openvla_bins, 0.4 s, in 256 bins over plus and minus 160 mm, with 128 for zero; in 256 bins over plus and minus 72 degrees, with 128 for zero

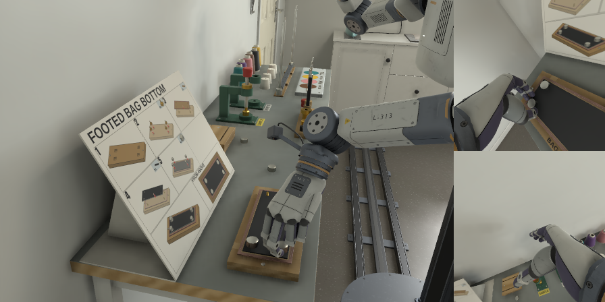R 118 -549 1282, -54 78 -32, -71 -22 67, 96, tips 15 -12 123, 21 106 124, 4 106 125, -13 107 122, -28 104 102. L 101 169 744, -2 90 43, 63 -32 71, 24, tips 15 -27 124, 24 -66 125, 6 -66 126, -10 -40 66, -22 -39 60. Base. Camera 515, 2 -90 -43

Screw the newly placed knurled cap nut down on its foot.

128 128 128 128 128 128 255 128 128 128 128 128 128 128 128 128 128 128 128 128 128 128 128 128 127 129 51 91 65 128 128 128 128 128 128 128 128 128 128 128 128 128 128 128 128 128 128
